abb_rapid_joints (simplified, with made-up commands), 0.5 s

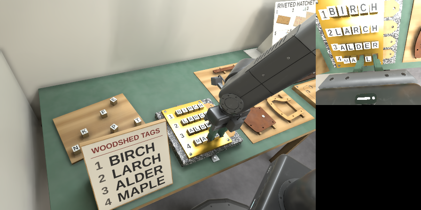R joints -5 33 124 0 22 31, 350 -40 52, 0 0 -100, -43 -90 0, 26. Torso joints 481. Base. Camera 300 381 554, 37 -57 -74, -76 -64 10
MoveAbsJ [-5.2,33.4,124.5,-0.4,22.2,31.2], v10, fine, tool0;
g_MoveTo 26.4;
Set_torso [480.6];
Set_base [0.0,0.0,0.0];

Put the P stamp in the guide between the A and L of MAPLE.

MoveAbsJ [-5.3,29.7,123.8,-0.4,26.6,31.8], v30, fine, tool0;
g_MoveTo 25.5;
